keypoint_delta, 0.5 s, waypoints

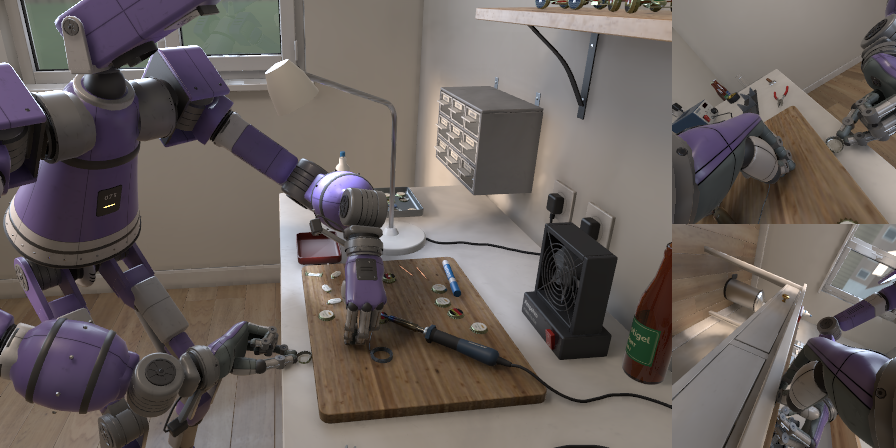R -83 548 718, 97 21 12, -10 -7 99, 0, tips 15 41 123, 16 54 125, 7 44 66, -10 42 58. L 24 526 736, -9 99 -7, -11 6 99, 0, tips 15 -48 122, 23 -46 123, 5 -45 122, -11 -43 56. Camera 1316, 0 40 92, 100 1 0

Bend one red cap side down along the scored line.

R518487503495522496494521505t501505499i501494498m500500500r500500501 L498522500497499507497500507t506468479i495516491m499514491r501500501
